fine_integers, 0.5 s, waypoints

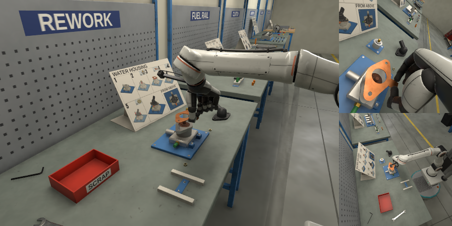R 629 -146 1000, 0 0 -100, 0 -100 0, 5, tips 24 46 154, 25 84 156, 9 62 101, -14 58 90, -31 56 81. Base. Camera 349 588 1396, 44 -79 -43, -88 -48 0
62873,-14607,100011,-31394,-19,53,484,2394,4640,15438,2541,8356,15627,896,6153,10071,-1387,5780,8956,-3058,5595,8114,0,0,0

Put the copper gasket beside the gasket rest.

52552,1103,99663,-31393,113,-19,0,2494,5039,15240,2548,8080,15494,878,6138,10142,-1395,5799,9010,-3010,5588,8136,5,-7,-2
